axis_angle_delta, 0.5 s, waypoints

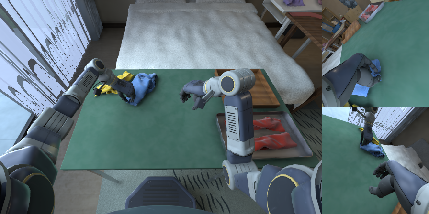R 417 -118 963, 0 0 -100, 77 64 -1, 38, tips 14 21 124, 21 73 125, 4 73 125, -13 74 122, -28 76 109. L 542 175 815, 1 0 -100, 8 100 0, 4, tips 15 -32 125, 16 -59 125, 6 -43 74, -10 -40 66, -21 -39 60. Base. Head 0 57. Camera 71 0 1451, 56 0 -83, 0 -100 0

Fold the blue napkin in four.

right position: 0.0 0.0 0.0; rotation: -0.84 0.53 -0.09 0.1; gripper: 3.8; thumb: 0.0 0.1 0.0; index: 0.0 0.0 0.0; middle: 0.0 0.1 0.0; ring: 0.0 0.0 0.0; little: 0.0 0.0 0.0
left position: -0.2 -0.3 -0.3; rotation: 0.24 0.96 0.11 0.2; gripper: 0.0; thumb: 0.1 -1.0 -0.1; index: 0.1 0.8 0.0; middle: 0.0 0.0 0.0; ring: 0.0 0.0 0.0; little: 0.0 0.0 0.0
